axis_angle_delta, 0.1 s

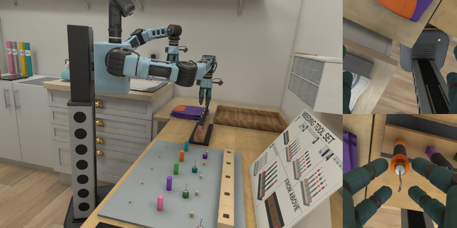R 533 -19 148, 0 0 -100, -21 -98 0, 24, tips 18 -20 131, 19 20 131, -19 18 130, -19 -17 130. L 393 225 299, 0 0 -100, 0 -100 0, 112, tips 19 66 131, 19 -66 131, -19 -66 131, -19 66 131. Base. Camera 66 -1250 466, 22 93 -29, 98 -21 6

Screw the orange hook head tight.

right position: 0.0 -0.5 -0.1; rotation: 0.00 0.00 1.00 16.5; gripper: 2.5; thumb: 0.0 -0.1 0.0; index: 0.0 0.0 0.0; middle: 0.0 0.2 0.0; ring: 0.0 -0.3 0.0
left position: 0.0 0.0 0.0
base: 0.0 0.0 0.0
